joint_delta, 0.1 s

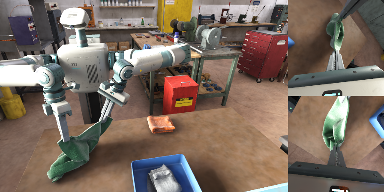R joints 103 20 -90 93 -83 92 -50, 633 -41 1023, 10 0 -99, 83 55 9, 3. L joints 111 45 -101 116 114 -64 34, 535 105 1021, 0 -42 -91, -55 -76 35, 3. Torso joints 643. Base. Camera 1198 167 1499, -86 17 -49, 19 98 0

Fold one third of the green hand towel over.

R548548526585523513593497 L569466517506511438471498 B500500500
